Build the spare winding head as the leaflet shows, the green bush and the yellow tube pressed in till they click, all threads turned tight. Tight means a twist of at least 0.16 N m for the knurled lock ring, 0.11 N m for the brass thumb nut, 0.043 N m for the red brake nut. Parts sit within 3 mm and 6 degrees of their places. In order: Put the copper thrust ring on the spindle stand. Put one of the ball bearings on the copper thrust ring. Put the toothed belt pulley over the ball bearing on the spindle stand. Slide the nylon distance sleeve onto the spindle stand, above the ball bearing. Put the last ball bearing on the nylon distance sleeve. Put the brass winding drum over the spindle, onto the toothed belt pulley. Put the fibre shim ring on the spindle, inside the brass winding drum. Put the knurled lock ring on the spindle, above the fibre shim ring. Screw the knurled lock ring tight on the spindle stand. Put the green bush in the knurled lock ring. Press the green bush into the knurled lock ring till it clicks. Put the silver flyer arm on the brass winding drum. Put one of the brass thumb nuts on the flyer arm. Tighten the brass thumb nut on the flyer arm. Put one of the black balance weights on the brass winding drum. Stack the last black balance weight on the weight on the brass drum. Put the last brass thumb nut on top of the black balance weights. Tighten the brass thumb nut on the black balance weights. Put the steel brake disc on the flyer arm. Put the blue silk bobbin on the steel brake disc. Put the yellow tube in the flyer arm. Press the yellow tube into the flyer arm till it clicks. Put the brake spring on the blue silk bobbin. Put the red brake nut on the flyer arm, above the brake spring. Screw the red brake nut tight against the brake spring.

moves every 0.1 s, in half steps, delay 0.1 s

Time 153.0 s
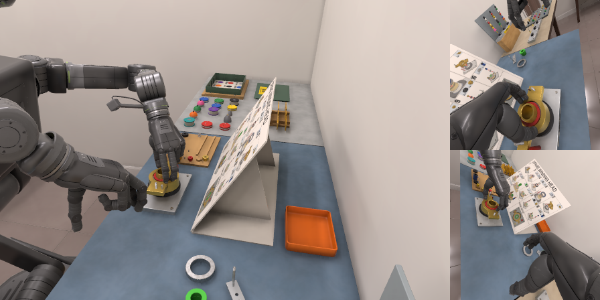C530 R450594355500600500582500557087t515496624i524598626m506598626r490540566l479539560e374567292 L462616423500600500450500587061t515491624i524416626m506416625r490458557l478459552e429583518

Lm500501500r500502504
Lr500502503l500500502
Lr500501503
Ll500500502
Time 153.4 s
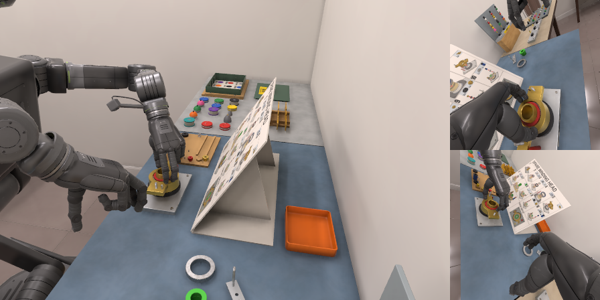C530 R450594355500600500582500557087t515496624i524598626m506598626r490540566l479539560e374567292 L462616423500600500450500587062t515492624i524415626m506414625r490461563l479460556e429583518

Lt500499500m500501500r500499502l500500502
hold
R503494504t500505500i500496500m500496500 L499490504l500500501
R513490504500498500500 L497476507r500500501l501500501
R529498505500496500500t500504500i500496500m500495500 L495458519500496500500
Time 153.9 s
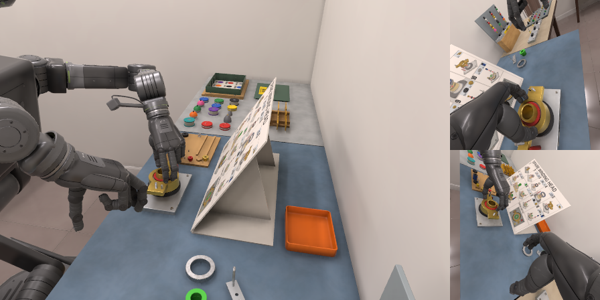C530 R451593355500600500582500557082t515499625i524595626m506596625r490540566l479539560e375567292 L462615423500600500450500587061t515491624i524415626m506415625r490460566l478460559e429583518

R546516506500494500500t500504500i500496500m500495500 L491448538500494500500
R562536507500492500500t500504500i500499500m500498500 L489444563500490500500
R575550508500490498500t501519499i499492500m500492499r500500498l500501498 L485444586500486500500
R581558509500490498500t500502500i500499500m500499500r500499500l500501500 L482452601500482500500
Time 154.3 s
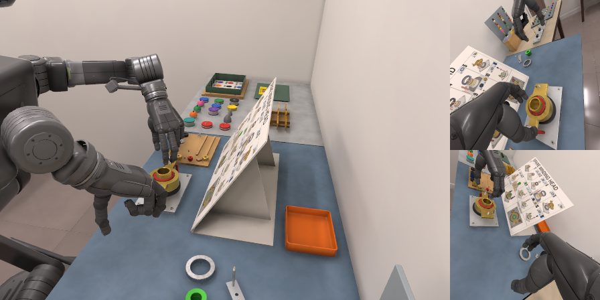C530 R461598356499600500579501561072t515505625i524591626m506591625r490540566l479539560e382566294 L461605432500600500445500584061t515491624i524415626m506415625r490460566l479460559e427579523

R581560511500490498500t500496500r500500501 L480466610500482500500
R581562509500490498500i500502500r500500501l500500501 L478476614500482502500e430488582
R577562508500490498500e561512533 L480484613500482502500e423488577
R568560506500492498500 L480484613502480500500
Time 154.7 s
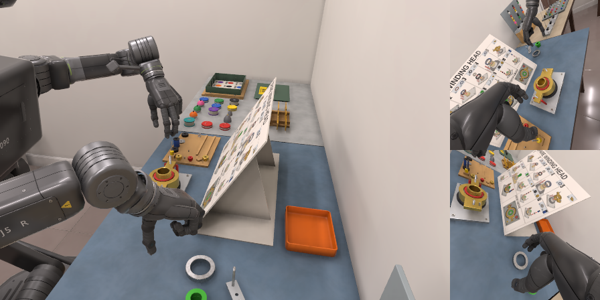C530 R479611358499600500574501567070t515505625i524590626m506590625r490540566l479540560e394569299 L457598454500600499435501576061t515491624i524415626m506415625r490460566l479460559e415576540

R554550506500494498500 L480484613502480500500
R536542506500496500500 L478486612500482500500
R519530503 L480486610500482502500
R506520501500498498500 L482486601500484502500
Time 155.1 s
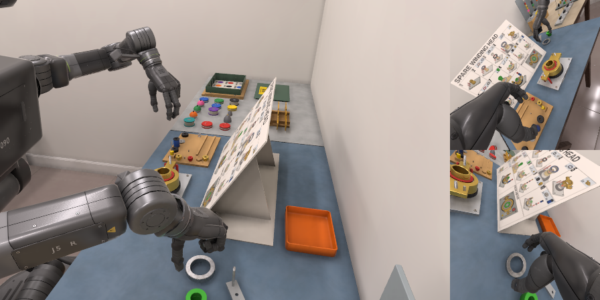C530 R489622359499600500572501570070t515504625i523590626m506590625r490540566l478540560e404572305 L454596478501600500425501566061t515491624i524415626m506415625r490460566l479460559e397574554

L485488584500486500500
L487490563500490500500
L492492542502492500500
R500498498 L494496523
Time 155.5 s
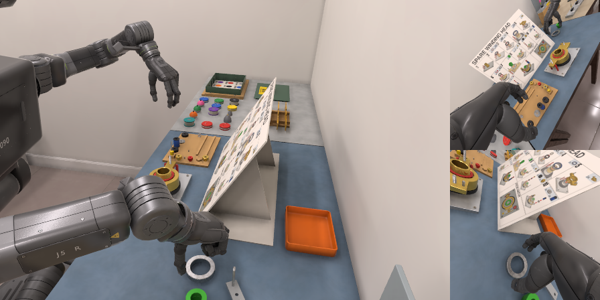C530 R489624359500600500571500570070t515504625i523590626m506590625r490540566l478540560e405573306 L451594494500600499419501559061t515491624i524415626m506415625r490460566l479460559e382573561

L498498511
hold
hold
hold
hold
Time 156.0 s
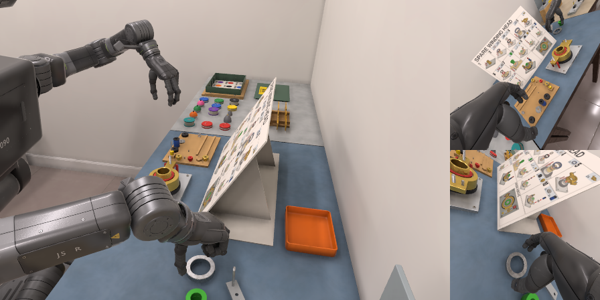C530 R490624359500600500571500570070t515504625i523590626m506590625r490540566l478540560e405573306 L451594496500600500418500558061t515491624i524415626m506415625r490460566l479460559e379573562

L498498498
R498496498 L497498496
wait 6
R498508500
R500518500
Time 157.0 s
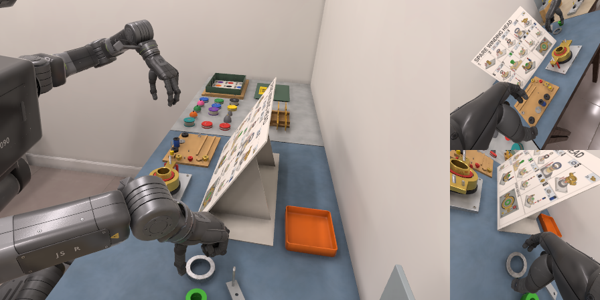C530 R489623358500600500571500570070t515504625i523590626m506590625r490540566l478540560e404573306 L451594496500600500419500558061t515491624i524415626m506415625r490460566l479460559e380573561

R500526502
R498524500
R498518500
R498512500
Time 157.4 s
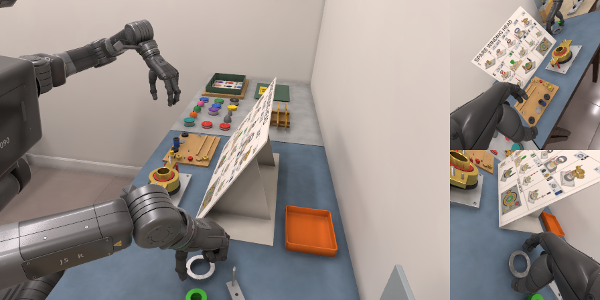C530 R490628359500600500571500570070t515504625i523590626m506590625r490540566l478540560e405575306 L451594496500600500419500558061t515491624i524415626m506415625r490460566l479460559e380573561

R498506500
hold
hold
Rt500504500i500497500m500495500
hold
